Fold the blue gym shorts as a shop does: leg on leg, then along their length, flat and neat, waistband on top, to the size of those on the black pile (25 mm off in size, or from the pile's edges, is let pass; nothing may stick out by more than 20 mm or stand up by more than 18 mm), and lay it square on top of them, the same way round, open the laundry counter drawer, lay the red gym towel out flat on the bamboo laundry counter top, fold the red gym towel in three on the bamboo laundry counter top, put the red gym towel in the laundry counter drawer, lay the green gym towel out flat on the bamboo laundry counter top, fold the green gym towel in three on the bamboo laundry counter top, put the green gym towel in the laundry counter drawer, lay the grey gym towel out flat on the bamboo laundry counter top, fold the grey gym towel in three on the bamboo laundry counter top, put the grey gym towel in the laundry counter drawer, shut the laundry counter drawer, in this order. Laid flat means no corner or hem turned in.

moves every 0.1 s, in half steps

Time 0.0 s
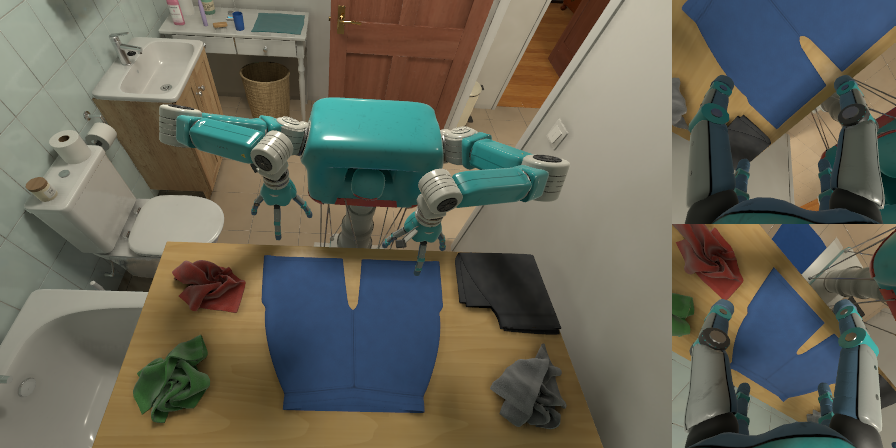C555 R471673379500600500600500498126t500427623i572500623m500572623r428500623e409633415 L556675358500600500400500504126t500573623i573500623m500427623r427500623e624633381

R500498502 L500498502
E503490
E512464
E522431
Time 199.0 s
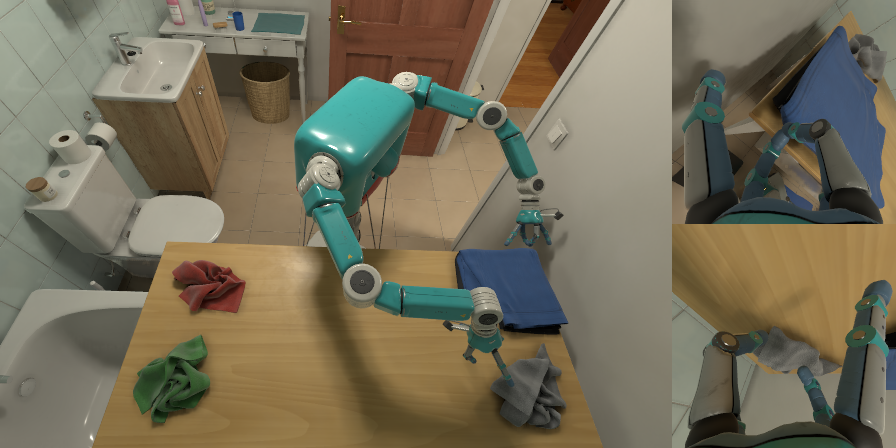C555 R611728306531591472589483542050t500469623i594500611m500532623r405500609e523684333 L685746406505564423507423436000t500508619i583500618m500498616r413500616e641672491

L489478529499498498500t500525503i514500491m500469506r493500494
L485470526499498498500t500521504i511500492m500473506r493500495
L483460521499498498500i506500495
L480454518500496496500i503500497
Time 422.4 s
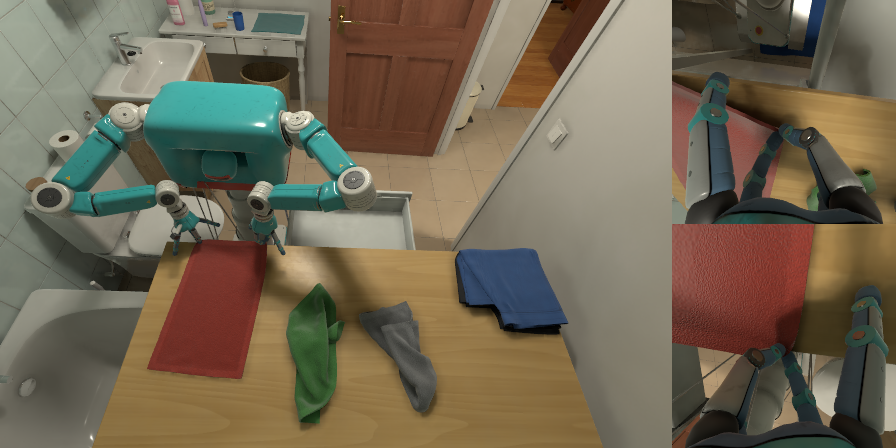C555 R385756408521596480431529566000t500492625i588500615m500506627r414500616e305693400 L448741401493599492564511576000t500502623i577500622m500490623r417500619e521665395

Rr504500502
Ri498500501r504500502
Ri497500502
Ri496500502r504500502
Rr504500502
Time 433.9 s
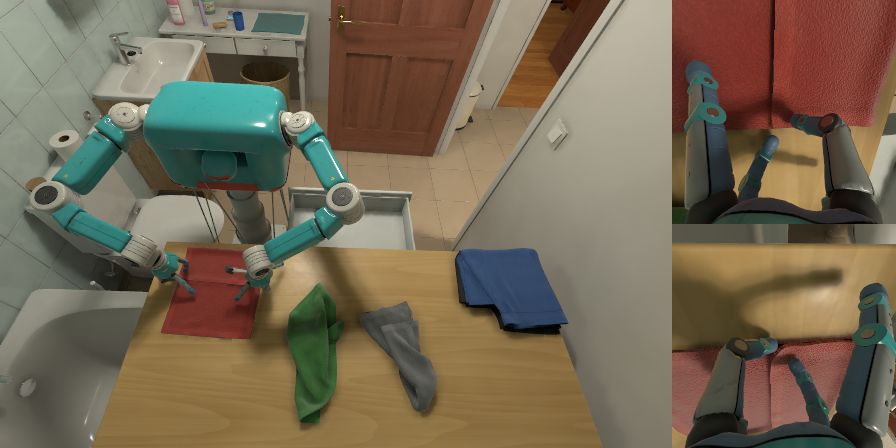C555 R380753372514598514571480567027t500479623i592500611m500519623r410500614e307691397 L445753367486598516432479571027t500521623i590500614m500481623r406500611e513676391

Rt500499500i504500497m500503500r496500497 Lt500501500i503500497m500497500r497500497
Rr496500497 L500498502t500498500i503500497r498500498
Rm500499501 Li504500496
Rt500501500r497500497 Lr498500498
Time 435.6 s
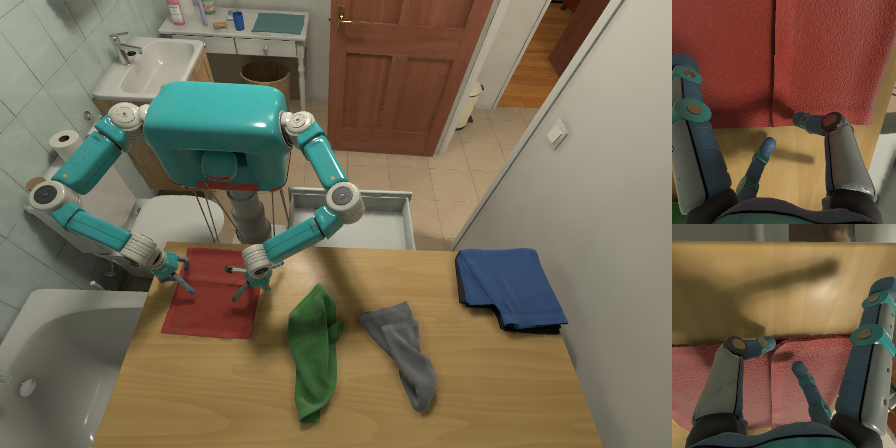C555 R380750372514598513571481568031t500478623i597500608m500522623r408500612e308690397 L445750366487598514432480571031t500522623i596500608m500478623r406500610e513675391

R498462486 L498462488496502496500
R497472482496502504500 L499472482496500496500
R497482470 L499482470496500496500
R497488460496502504500 L497488460496502496500
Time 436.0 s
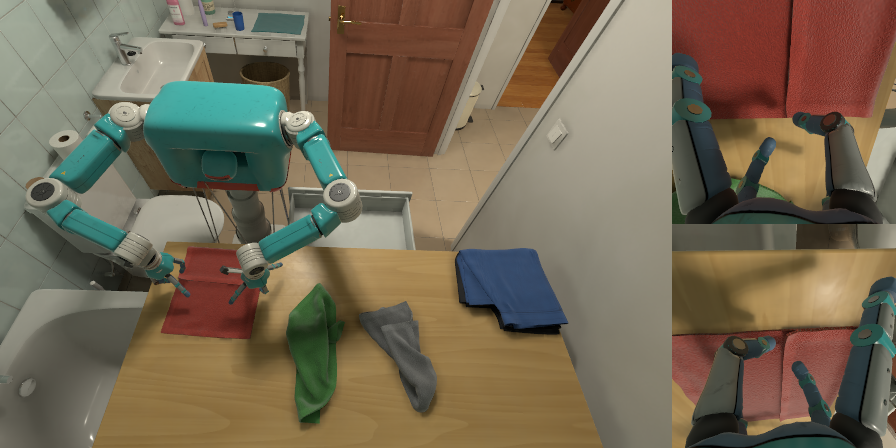C555 R379746366512599511572484567031t500478623i597500608m500522623r408500612e309686396 L445745360490599512432484572031t500522623i596500608m500478623r406500610e511672390

R497490450 L495490450496502498500
R494492442496500504500 L494492442496502498500
R494494436496500504500 L494494438496502496500
R494494436496502504500e536488485 L492494434496500496500
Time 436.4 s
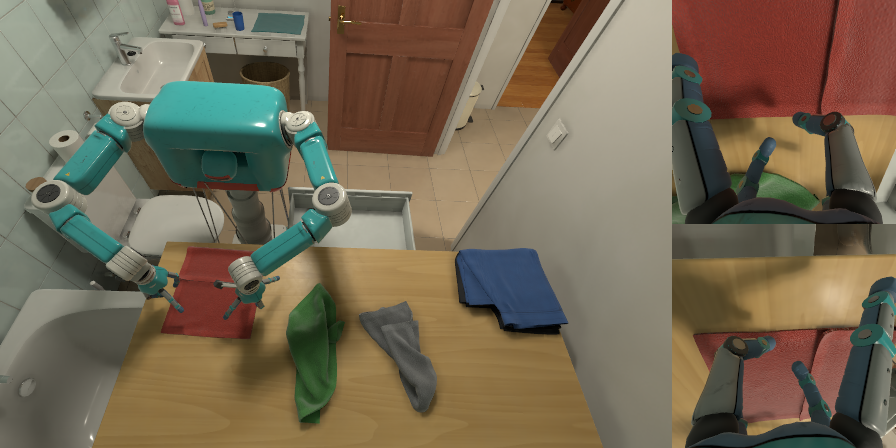C555 R378744353509599509573488567031t500478623i597500608m500522623r408500612e315685393 L444744347492599509433488573031t500522623i596500608m500478623r406500610e504673387

R494496438 L492496438496500496500
R496498442496502502500 L494498444496502498500
R497504448 L497502448496502498500
R497506450 L497506450496502498500
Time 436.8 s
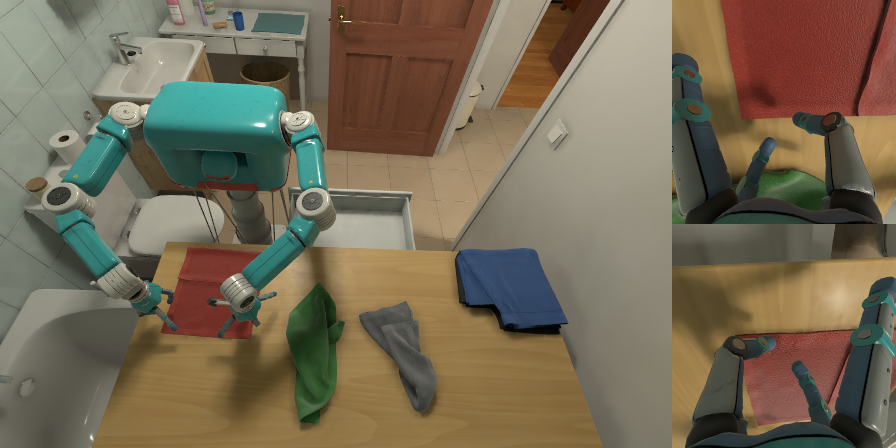C555 R377745340508599507574490567031t500478623i597500608m500522623r408500612e323684390 L443745334494600507434490574031t500522623i596500608m500478623r406500610e493675385

R497510454498502502500 L497510454496502498500
R497512458 L497512458
R497512464 L497512462498500498500
R499510468 L497510468498500496500
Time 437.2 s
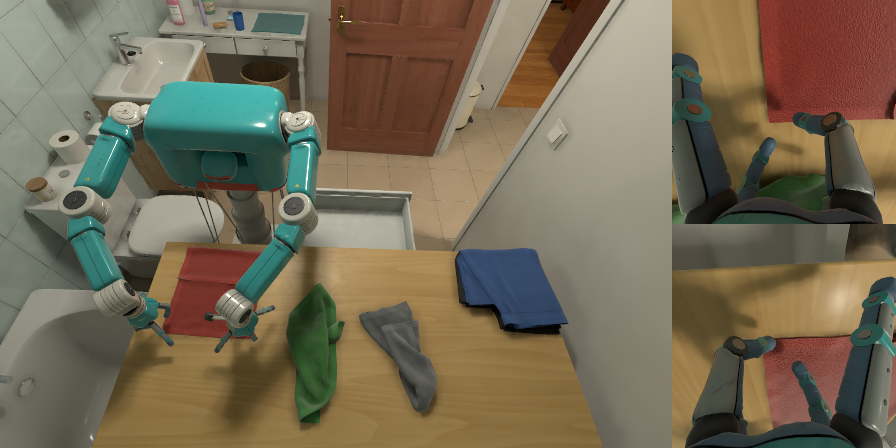C555 R377748330507600506574490566031t500478623i597500608m500522623r408500612e334685389 L442748325495600506434492575031t500522623i596500608m500478623r406500610e481680384

R499506482 L500506484
L502500496498500500500
hold
R500496502
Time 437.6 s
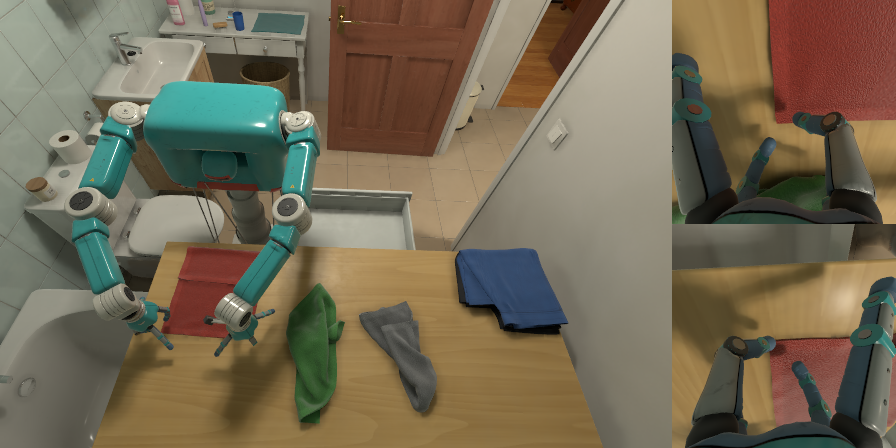C555 R377749329507600506574491566031t500478623i597500608m500522623r408500612e337686389 L442749324495600505434493575031t500522623i596500608m500478623r406500610e477681384

R500498500
R502504498 L500504502
R504510494500502498500 L500510502
R506516492502502498500 L500516502
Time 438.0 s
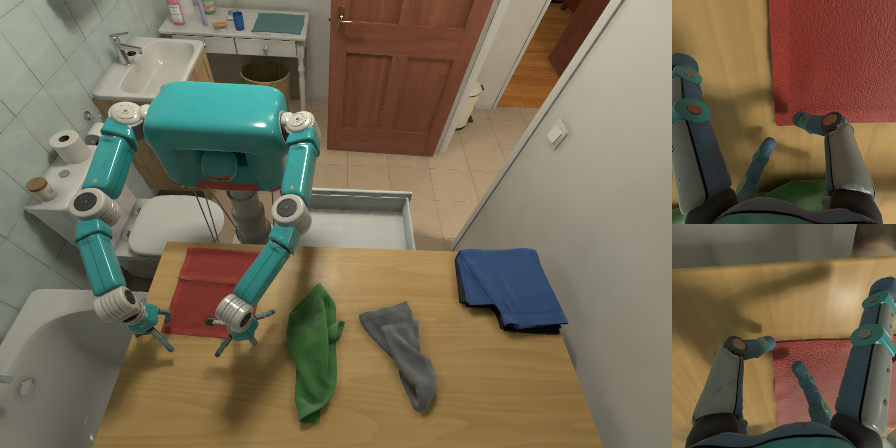C555 R377751327508599506575490565031t500478623i597500608m500522623r408500612e340687389 L442751323495600505434493575031t500522623i596500608m500478623r406500610e476682384

R506518492 L498516500
R506516492502500498500 L500516500
R504514494 L500512500
R502508498 L500506502
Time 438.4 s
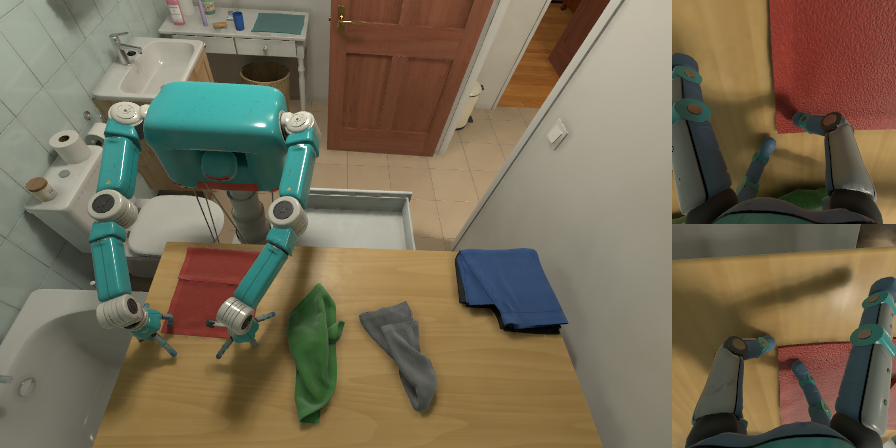C555 R378755326509599508575488565030t500479623i597500608m500522623r408500612e350689390 L442755323495600505434493575031t500522623i596500608m500478623r406500610e474685385

R500500500500500500500
R500498502
hold
hold
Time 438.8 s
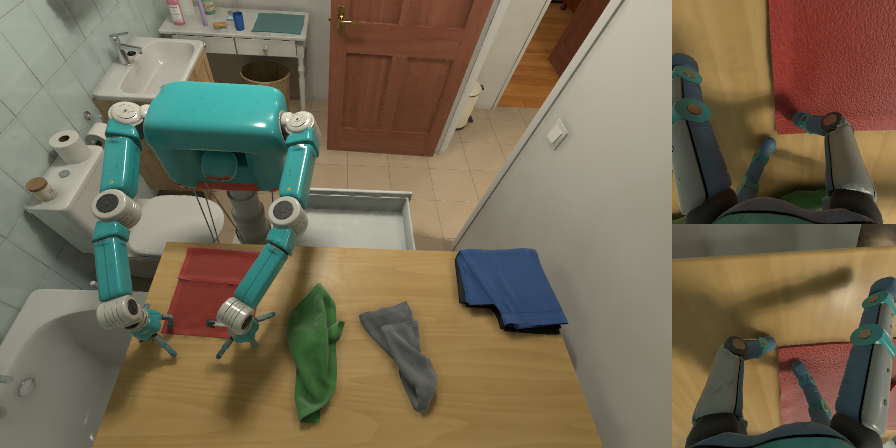C555 R378755325509599508575488565030t500479623i597500608m500522623r408500612e353688390 L442755323495600505434493575031t500522623i596500608m500478623r406500610e474685385

R500500504t500499500 L500498502
R500502504 L500502502
L500504502
R500502504 L500502502
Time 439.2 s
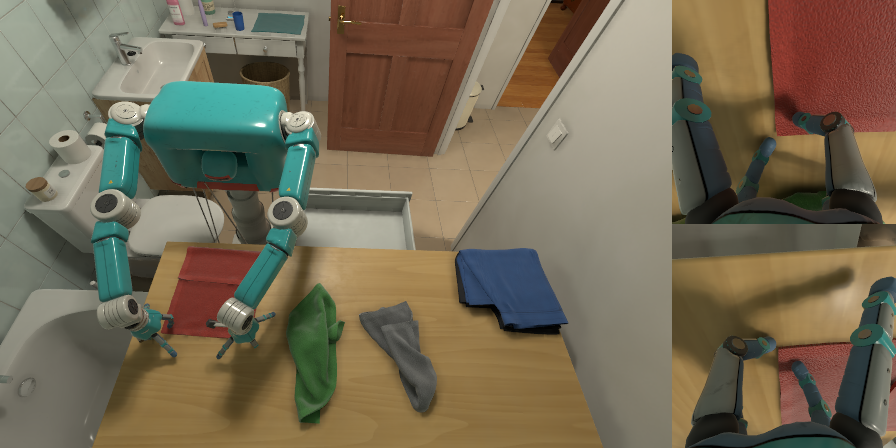C555 R378755326509599507575488565030t500479622i597500608m500522623r408500612e352689390 L442756323495600505434493575031t500522623i596500608m500478623r406500610e473686385

Rt500498501 L500502502
R500504504 L500502502
L500504502
hold
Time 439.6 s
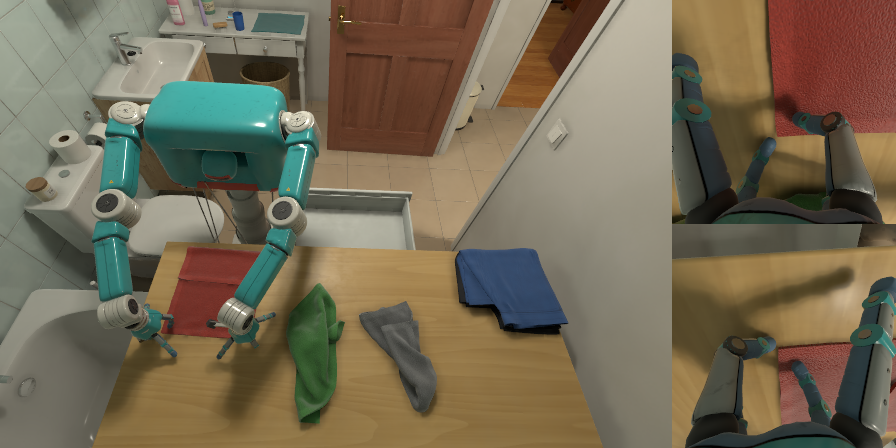C555 R378755326509599507575489565030t500479622i597500608m500522623r408500612e353689390 L442756323495600505434493575030t500522623i596500608m500478622r406500610e473686385

Rt500498502 Lm500500501
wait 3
Rt500503501m500495500 Lt500496501m500503501r498500498
R500504504t500505500 Lt500496500m500504500
Rt500505500m500494500 Lt500495500m500504500
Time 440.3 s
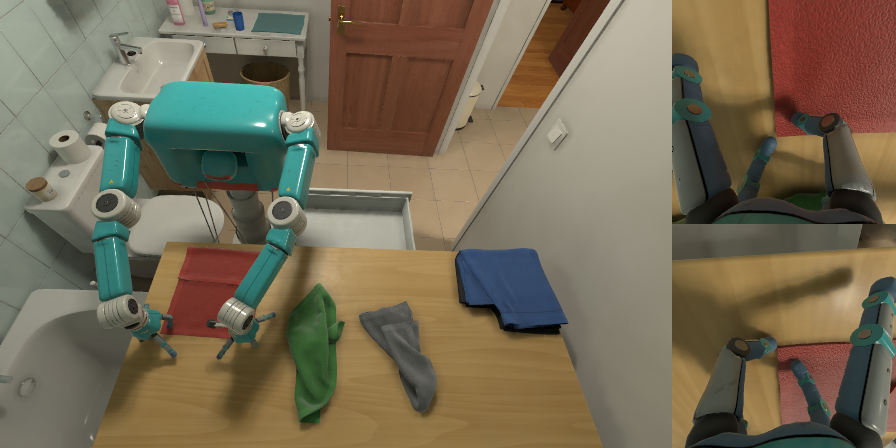C555 R378755325509599507575489565025t500481624i597500608m500520624r408500612e353689390 L442756323495600505434493575027t500520624i596500608m500480623r406500610e473686385

Rt500506500m500494500 Lt500494500m500505500
Rt500505500m500494499 L500502502m500504500
Rt500505500m500493499 Lt500500499m500505500
Rt500505500m500493499 Lt500501499m500505500
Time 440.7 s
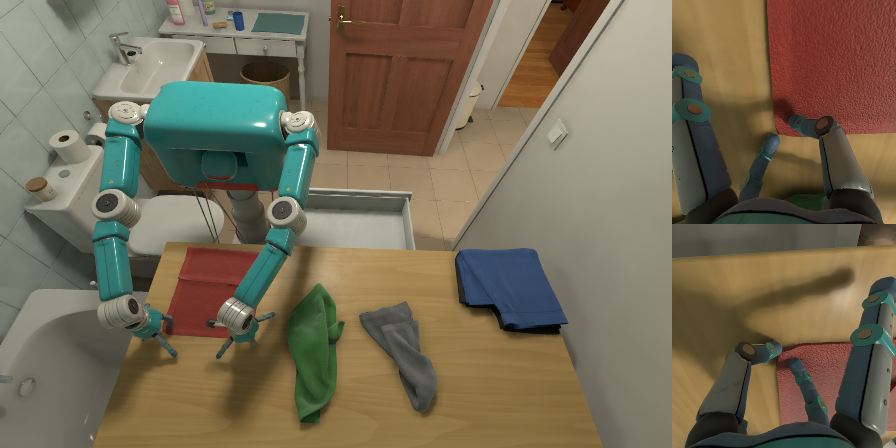C555 R379755326509599507575488565014t500488623i597500608m500516624r408500612e353689390 L441756324495600505434493575019t500517624i596500608m500485623r406500611e473686385

Rt500505500m500493499 Lm500505500
R498504502t500505500m500498499 Lm500505500
Rt500505500 Lm500505500
R496504500t500505500 Lm500505500
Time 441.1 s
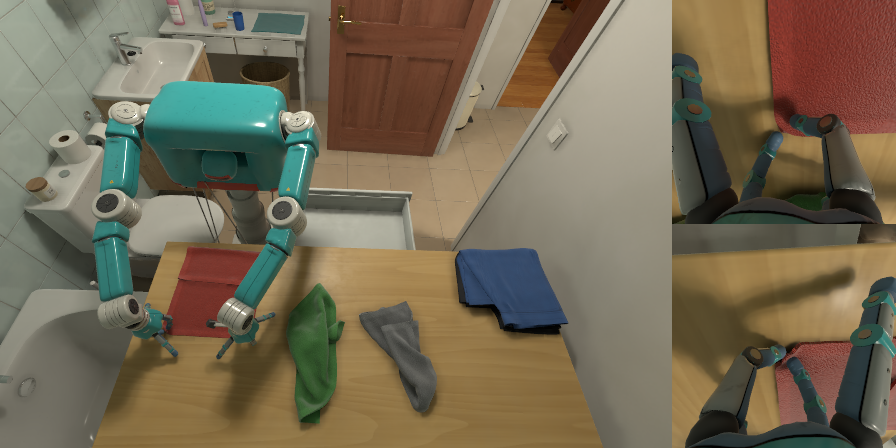C555 R379755326509599508575488565007t500494623i597500608m500514624r408500612e353689390 L441756323495600505434493575015t500518623i596500608m500490623r406500611e473686385

Rt500505500 L500504502m500505500
Rt500505500 Lm500505500
Rt500504498m500493497 Lm500506501
R498504502t500512492i497500502m500480490r498500498 Lm500506502
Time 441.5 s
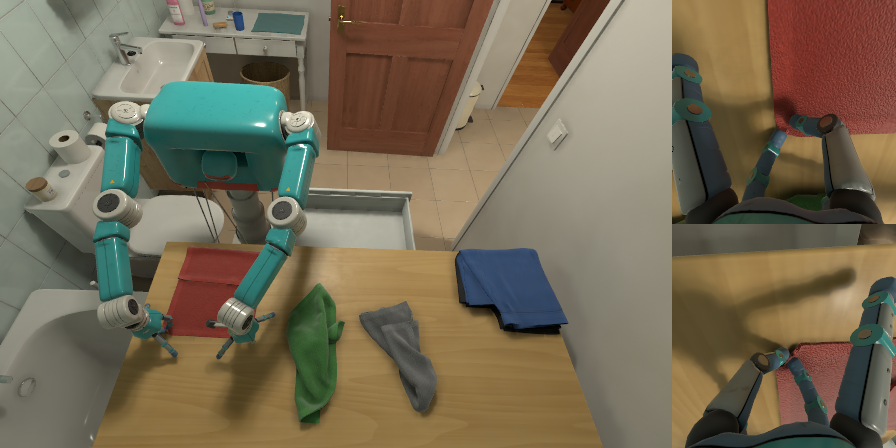C555 R379756326509599508575488565003t500499624i597500608m500515624r408500612e353689390 L441756323495600505434493575009t500518623i596500608m500496623r406500611e473686385

Rt500519485i495500504m500470480r501500501 Lm500506501
R496504500t500520484i495500504m500468477r503500502 L500504502t500491496i499500502m500512491r499500499
Ri495500504r504500503 Lt500483491i497500503m500522480r501500501
Ri495500504r504500503 Lt500477487i495500504m500528472r504500503
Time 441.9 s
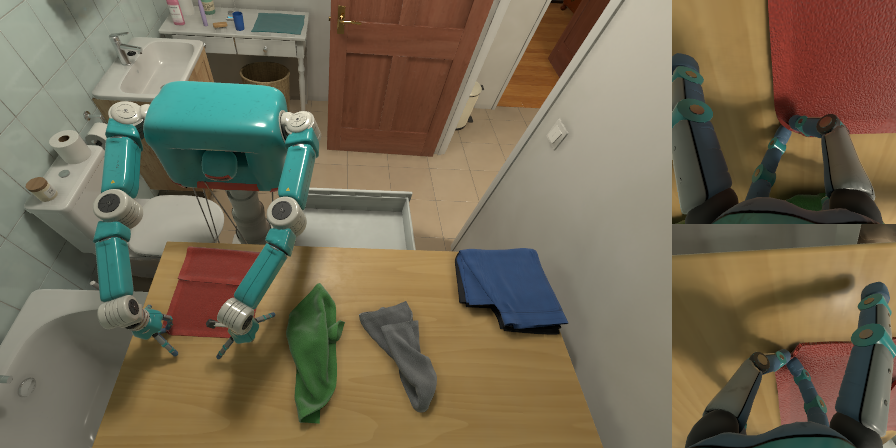C555 R379756326510599508575488565000t500501622i591500612m500513623r411500615e354689390 L441756323495600505434493575001t500516622i596500609m500502623r407500611e473686385

Ri495500504r506500504 Li495500504m500527474r506500504
Ri494500504r505500503 Li495500504m500527475r506500504
Ri494500504r502500502 L502502500i495500504r506500504
R498506500i494500504r503500501 Li495500504m500528475r506500504
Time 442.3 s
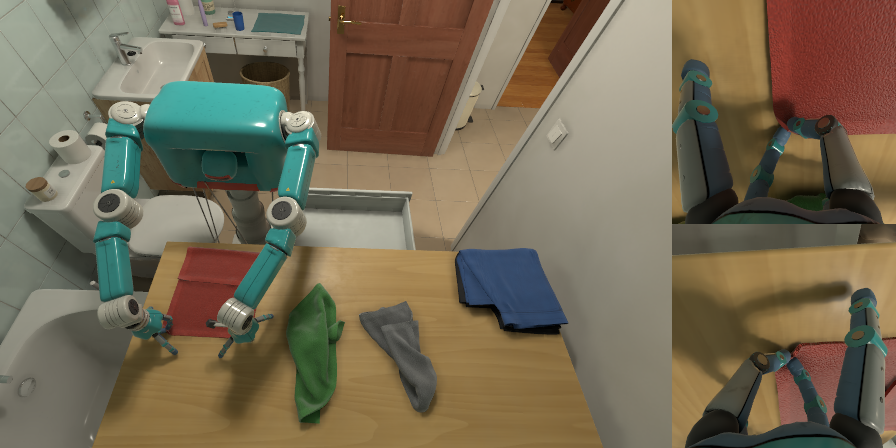C555 R379756326510599508575488565000t500501622i585500617m500513623r417500618e354689390 L441756323495600505434493575000t500514622i590500614m500501623r413500616e473686385

Ri495500503r503500502 L502504500i494500504r506500503
R496504500 Li494500504r506500503
Rr504500502 Li494500504r506500503
Ri498500501r501500501 Li494500503r505500503
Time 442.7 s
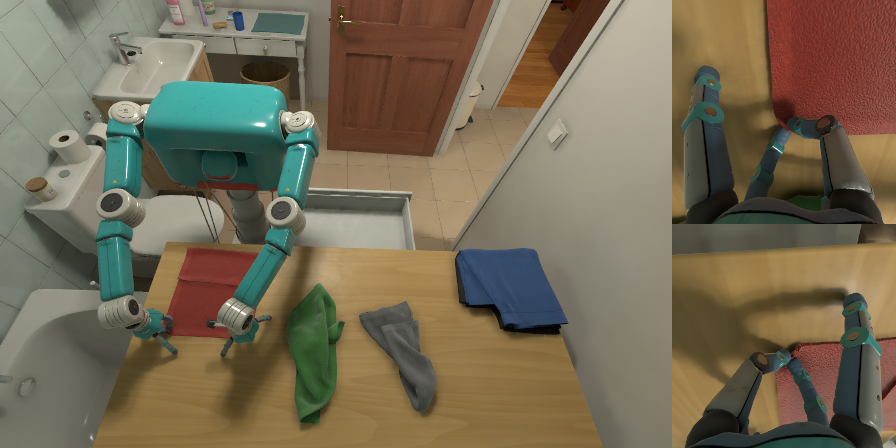C555 R379756326510599508575488565000t500501622i580500620m500513623r419500620e355689390 L441756324495600505434493575000t500514622i583500618m500501623r420500620e472686385

Li496500502r505500502
Rr500500499
Ri499500501r497500498 L502502500i497500501
Rr497500498
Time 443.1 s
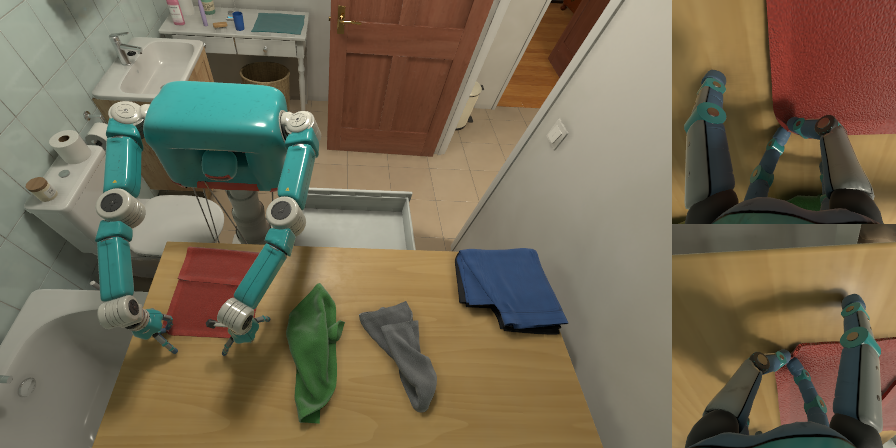C555 R379756326510599508575488565000t500501622i579500621m500513623r420500620e355689390 L441756324495600505434493575000t500514622i579500620m500501623r425500622e472686385

Ri499500500r501500500 L502504500i497500501
Ri502500499r502500501 Li498500501
hold
Ri500500499r503500501
Ri501500499
hold
Ri498500501r503500501 L502502500
R498496500r502500501 L504494502500500498500
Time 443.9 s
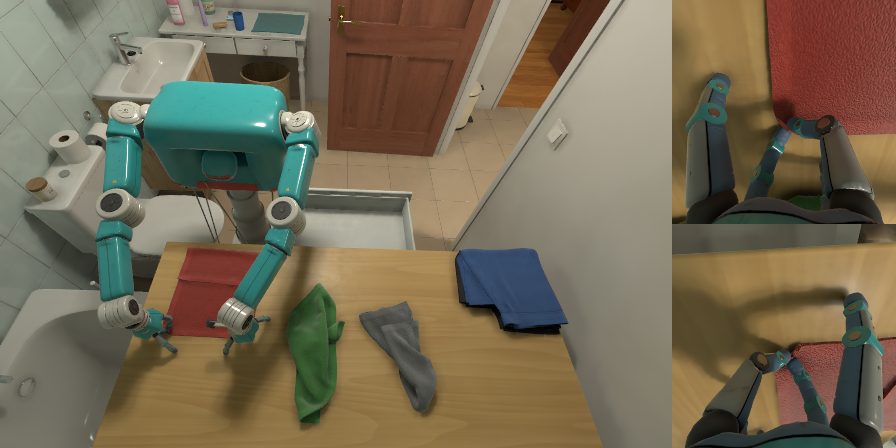C555 R379756326510599508575488565000t500501622i581500620m500513623r423500621e355689390 L441756324495600505434493575000t500514622i575500622m500501623r425500622e472686385

R498488502498500504500 L504486502
R496482504i498500501 L502478504
R498476508498498502500 L500472506
R502474510498494502500i499500500 L502472508498504500500
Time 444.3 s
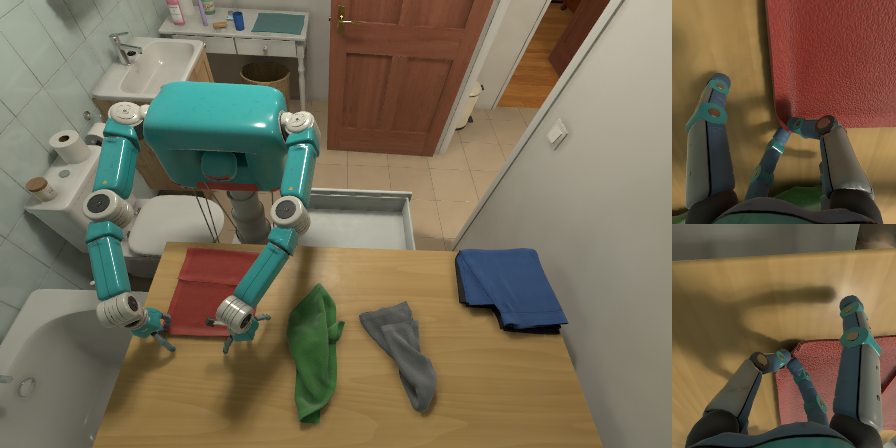C555 R378754326508599507575490565000t500501622i578500621m500513623r425500622e347688389 L442754324496600505434493575000t500514622i575500622m500501623r425500622e476683384

R500474508498492502500 L502474508498506498500
R500474510498488502500i499500500 L500474510500508498500
R500474516498486502500i499500500 L500474514500510500500
R501474520498486502500 L501472520498512500500
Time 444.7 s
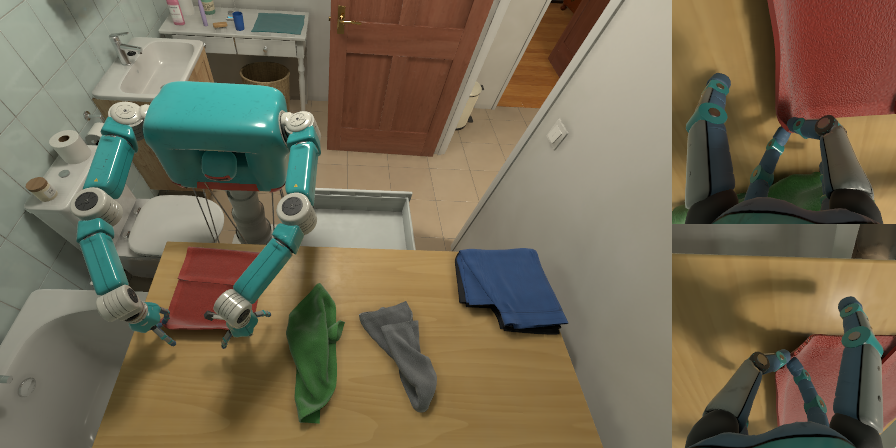C555 R379748328505600506569492572000t500501622i576500621m500513623r425500622e340685389 L442748326497600505439494579000t500514622i575500622m500501623r425500622e481679384

R501474522498486502500 L501472522498512500500
R501472524498484502500 L501472522498512498500
R501472524498484502500 L501474524500512498500
R501474526496484502500 L503474526500512500500
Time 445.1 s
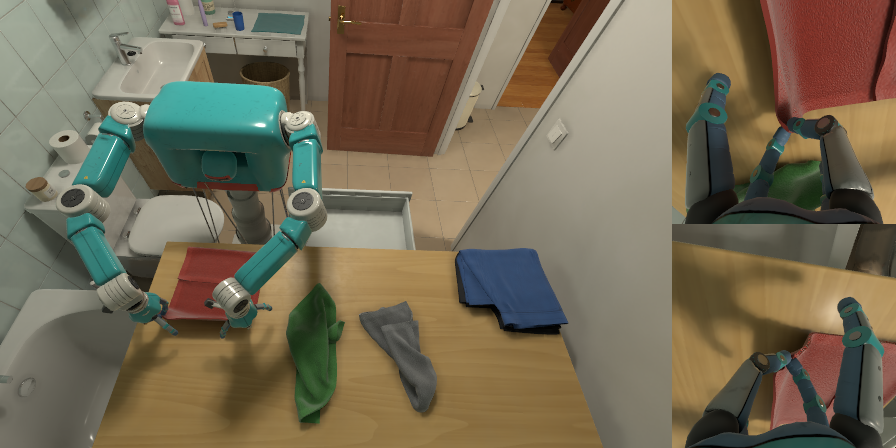C555 R379743333503600505560494580000t500502621i575500622m500511622r425500622e333683389 L442742330499600504446496584000t500514622i575500622m500501623r425500622e488674384

R501474526496482502500 L503474526498512500500
R501474526498482502500 L501474526498514498500
R503474526498482502500 L501476528500516498500
R501476528500482500500e478482503 L503476528500518500500t500482489
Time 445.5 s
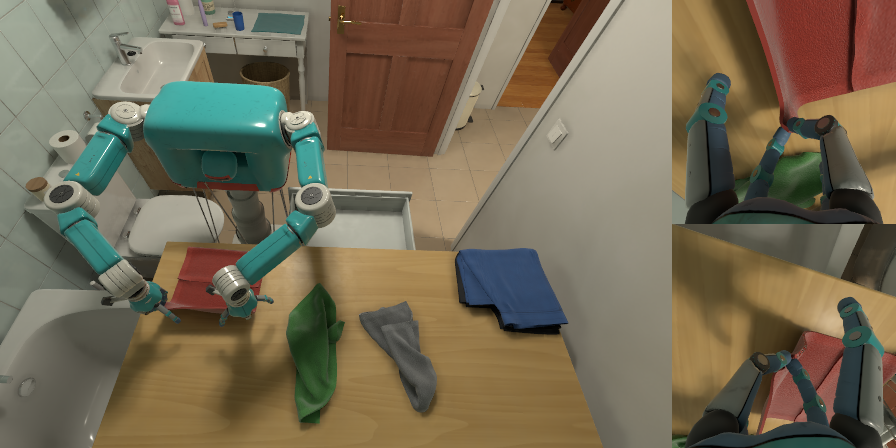C555 R379738339501600503549497587000t500502621i575500622m500511622r425500622e327680389 L443737336500600503456497590000t500514621i575500622m500501623r425500622e494670385

R501474530500482500500 L503474530500518500500
R501472532498482500500 L501472532500518500500
R503474534498482500500 L501474532498520500500
R503474534500482500500 L501474532498520500500
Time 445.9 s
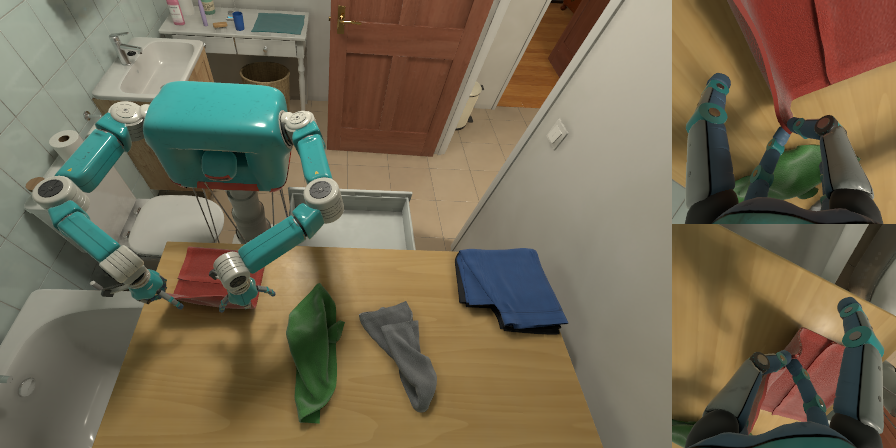C555 R379732345500600502537498593000t500502621i575500622m500511622r425500622e322677390 L443732342500600502469498595000t500514621i575500622m500501623r425500622e499666386

R503474534500480500500 L501474534500518500500
R501476534500480500500 L501476536500518500500
R501478536500480500500 L501478536500520500500
R503478536498480502500 L501480536500520500500
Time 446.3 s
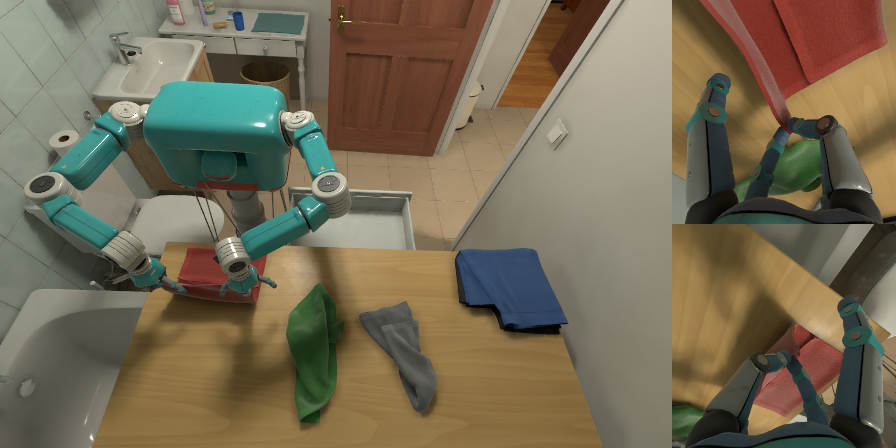C555 R379728352500600502522498597000t500502621i575500622m500511622r425500622e318674391 L443728350500600501483499599000t500514621i575500622m500501623r425500622e504663388

R503482536498480502500 L501482538500520500500
R501486536500480500500 L503486536498520500500
R501488536500480500500 L501488536498520500500
R503492538498480500500 L501492536498520500500
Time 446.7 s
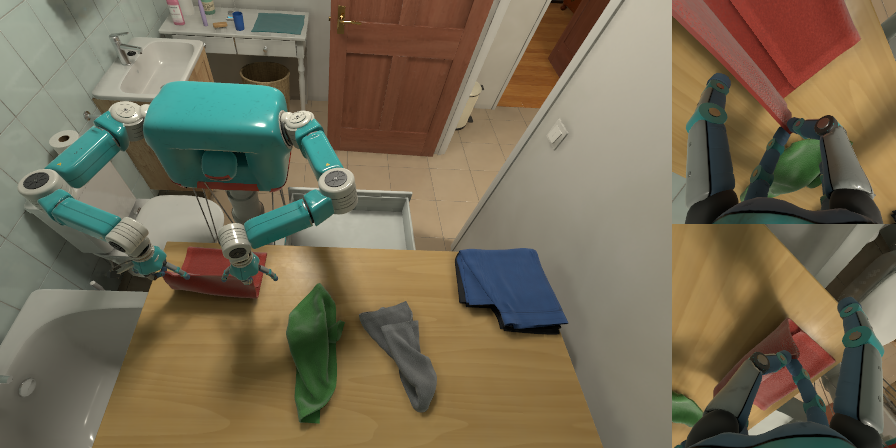C555 R380725360499600500507500600000t500502621i575500622m500511622r425500622e315673392 L444725357500600500499500600000t500514621i575500622m500501623r425500622e508660390

R503498538498478500500 L501498536498520500500
R501502536498478500500 L503502536498522500500
R501506536498478498500 L503506536498522500500
R501510536496478498500 L503510536496522500500
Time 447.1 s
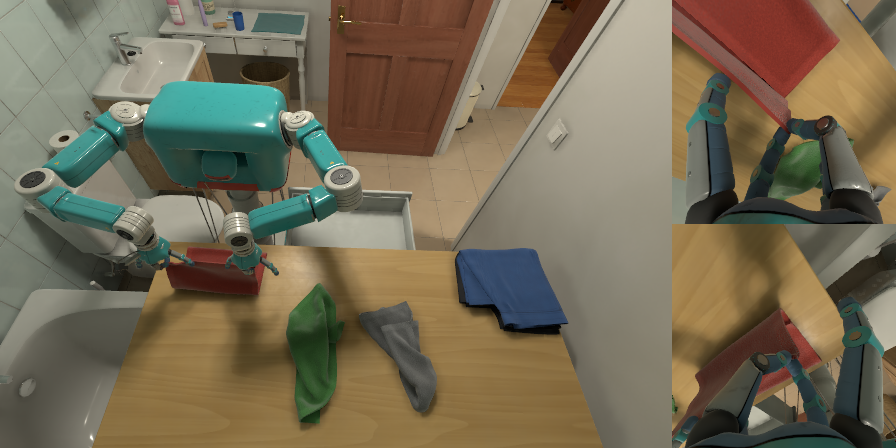C555 R380726368500600499491501600000t500502621i575500622m500511622r425500622e312674394 L444726365500600498515502599000t500513621i575500622m500501623r425500622e512660391

R501512536496478500500 L501512538496522500500e512500506
R501514536496478500500 L501514538498522500500e512498506
R501516536496478498500 L503516534498522502500
R501516536498478498500 L503518534496522502500
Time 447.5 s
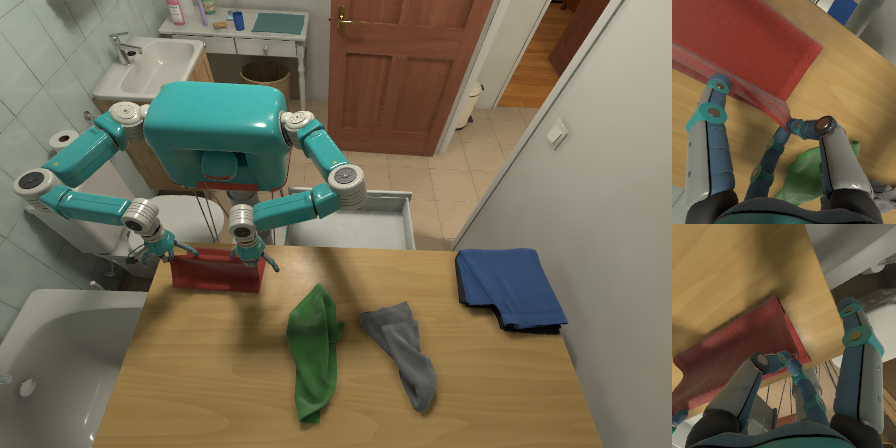C555 R381729375501600495474505596000t500502621i575500622m500511622r425500622e309676395 L445729372499600496532504595000t500512621i575500622m500501623r425500622e514660393

R501516534498478500500e492504504 L503516534496522500500
R501518532496478500500 L503518534498522500500
R501518530496480500500 L503518532498520502500
R501518530498480500500 L503518530496518502500
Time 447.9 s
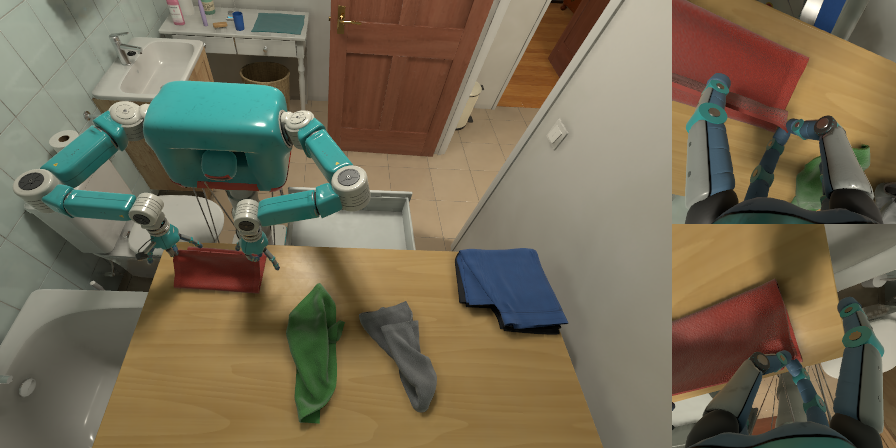C555 R381734382502600493459507591000t500502621i575500622m500511622r425500622e307677396 L445734379497600494546507588000t500512620i575500622m500500623r425500622e517662393

R501516530498482498500 L501516528496518500500
R501516528496484498500 L501516528498516500500
R501516526496486498500 L501516526498514502500
R501516524498488498500 L503516524496512504500
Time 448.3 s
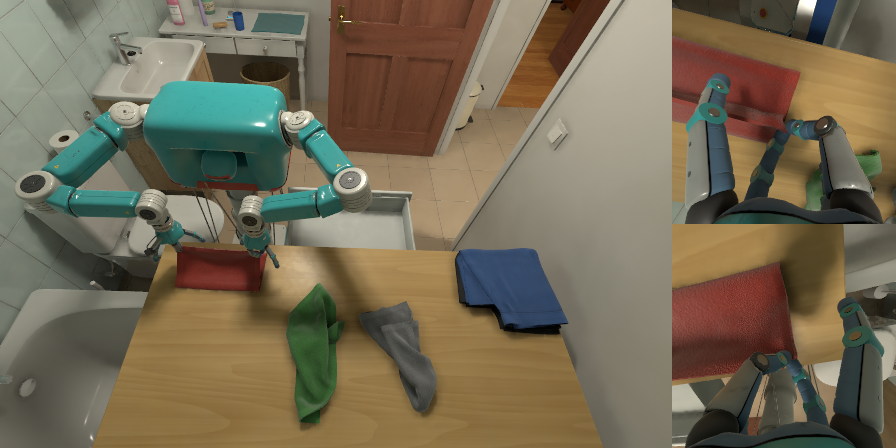C555 R381738388505600491448510585000t500502621i575500622m500511622r425500622e306680397 L445738385495600492557509582000t500512620i575500622m500501623r425500622e518665394

R501516524498488498500 L503518524496512502500
R501518522498488498500 L503518522498512502500
R501518522498488498500 L503516520498512502500
R501516520498488498500 L503516520498510502500
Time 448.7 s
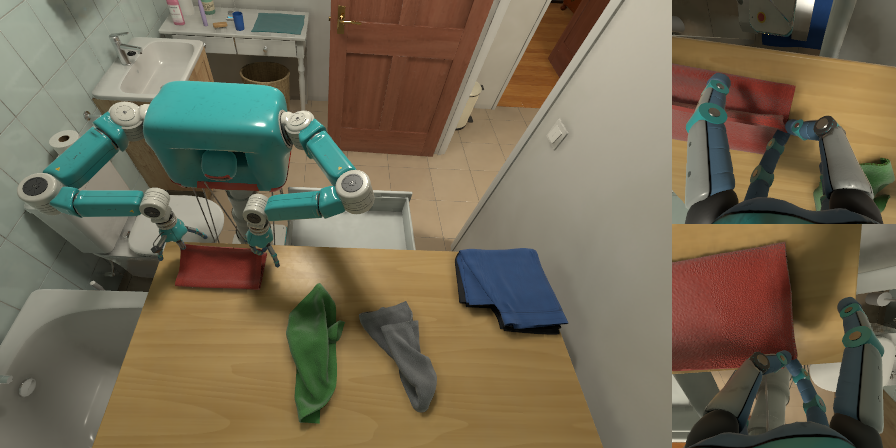C555 R381742392507599490441512580000t500502621i575500622m500511622r425500622e305683397 L446742389492599490564512576000t500512620i575500622m500501623r425500622e520668395

R501516520498490498500 L501516520498510502500
R501516518498490498500 L501516518498510502500
R500516516498490498500 L502516516498510500500
R500516516498492500500 L502516516498510500500
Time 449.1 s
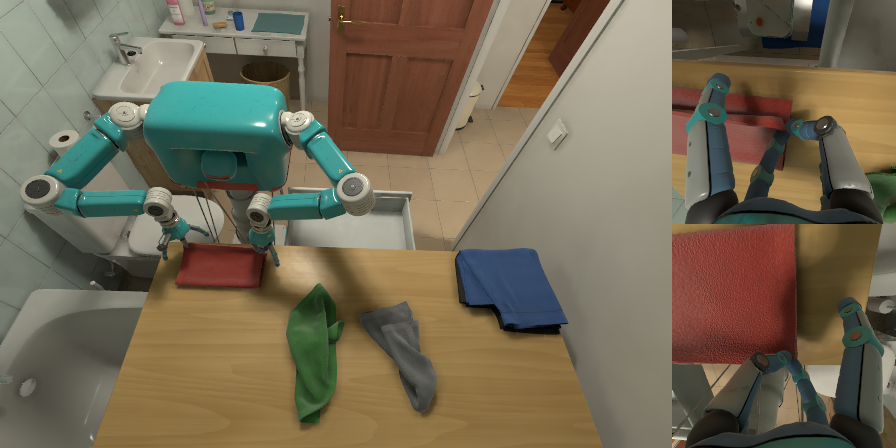C555 R381746396509599490435514575000t500502621i575500622m500511622r425500622e304686398 L446746393490599490569514571000t500511620i575500622m500501623r425500622e520671395

R500514514498492500500 L500512514498508502500
R500506510 L500506508
L502502504
hold
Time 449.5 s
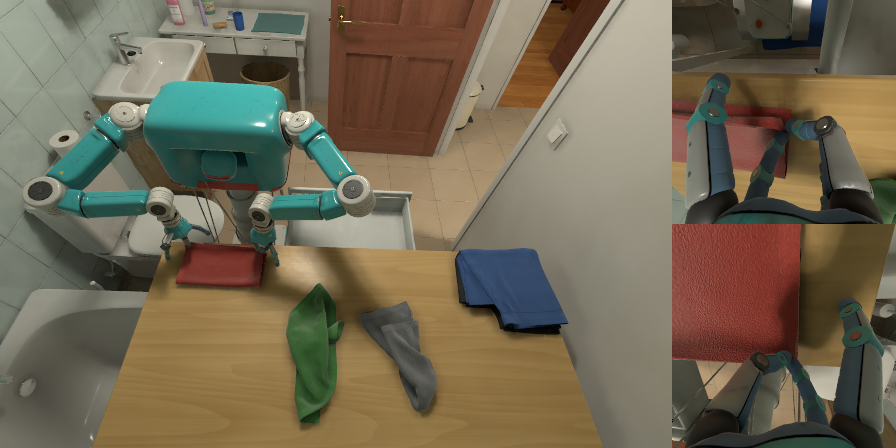C555 R382749398510599489432515572000t500502621i575500622m500511622r425500622e304687399 L446749395489599489572515568000t500511620i575500622m500501623r425500622e521672395

hold
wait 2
R498500502498500498500 L500498502498502500500
R498502504496500496500 L500500504496502502500
R498502504494500496500 L500502508496500504500
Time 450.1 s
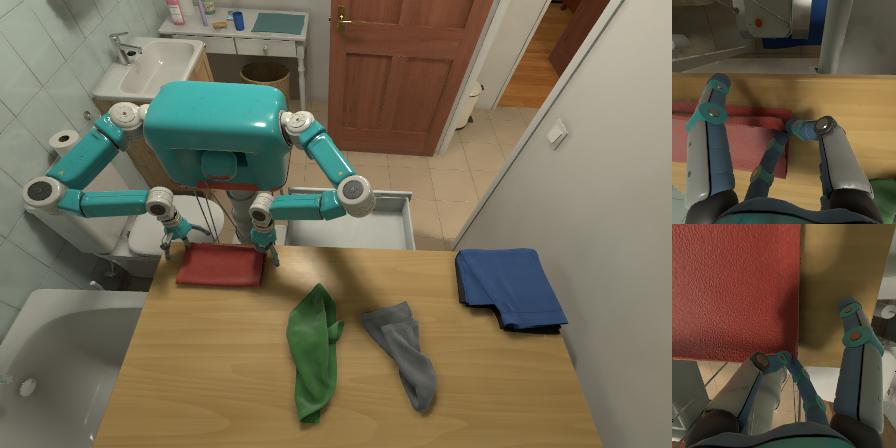C555 R381749398511599488433517572000t500502621i575500622m500511622r425500622e303688399 L446749395488599488572517567000t500511620i575500622m500501623r425500622e521673395

R500502504496498496500 L502502510496500504500
R500502506496498496500 L502502508496500504500
R498502506496500496500 L500500506498500504500
L500500504
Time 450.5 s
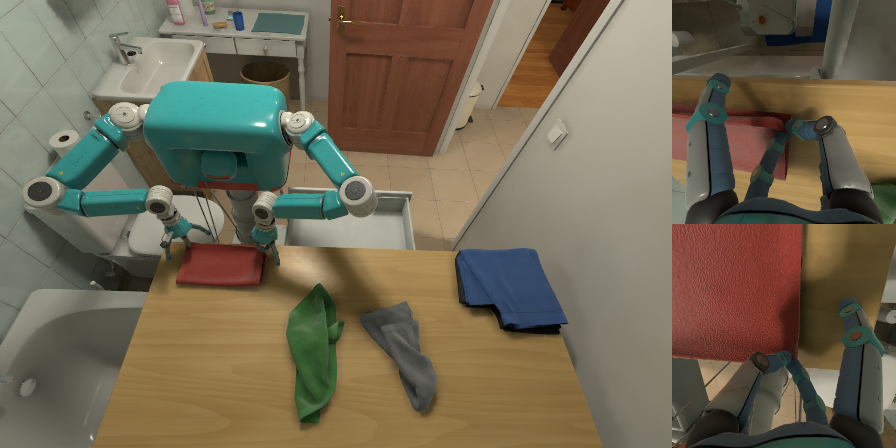C555 R381750399514598485433521571000t500502621i575500622m500511622r425500622e302689400 L446750396485598486571520567000t500511620i575500622m500501623r425500622e523674396

hold
hold
hold
Rt500514488i502500499m500474481r498500499 L500496502498500500500t500487492i502500499m500524479r498500499
Rt500500496i510500495m500487491r490500495 Lt500496497i510500495m500507491r492500496
